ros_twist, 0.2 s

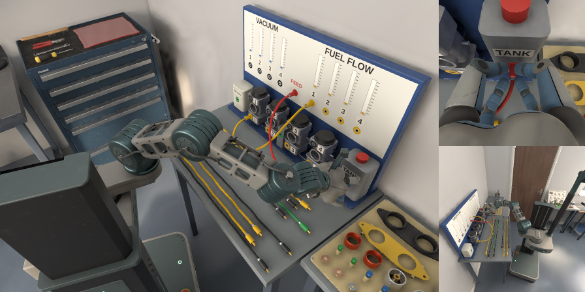R -148 -736 83, 26 -71 -66, -83 19 -53, 23, tips 0 -21 158, 19 0 158, 0 21 157, -21 0 157. Base. Camera -592 -281 800, 70 -14 -70, -26 -96 -7

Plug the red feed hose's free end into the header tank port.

twist: {linear: {x: -0.032, y: 0.080, z: 0.122}, angular: {x: 0.10, y: -0.02, z: -0.13}}
gripper: {position: 0.029}
thumb: {thumb_x: 0.000, thumb_y: 0.000, thumb_z: 0.000}
index: {index_x: 0.000, index_y: 0.000, index_z: 0.000}
middle: {middle_x: 0.000, middle_y: 0.009, middle_z: -0.001}
ring: {ring_x: 0.000, ring_y: 0.000, ring_z: 0.000}
cmd_vel: {linear: {x: 0.000, y: 0.000}, angular: {z: 0.00}}
